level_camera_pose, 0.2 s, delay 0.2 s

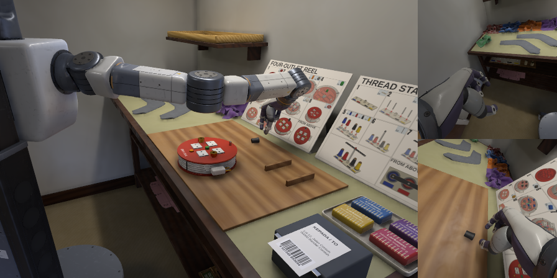R 206 365 958, -19 98 -3, -16 0 99, 16, tips 15 25 124, 15 69 126, 6 44 75, -10 40 66, -21 39 60. L -855 195 1250, 34 93 -16, -39 -2 -92, 27, tips 15 -14 124, 21 -77 125, 6 -34 76, -9 -32 67, -20 -34 61. Base. Camera 1225, 0 39 92, 100 0 0
R551591490481598497484500599016t500500500i500500500m500500500r500500500l500500500 L286549562534593484461498408027t500500500i500500500m500500500r500500500l500500500 B500500500

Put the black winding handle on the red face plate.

R548589488463590478488519598016t500501500l500500499 Ll501500501
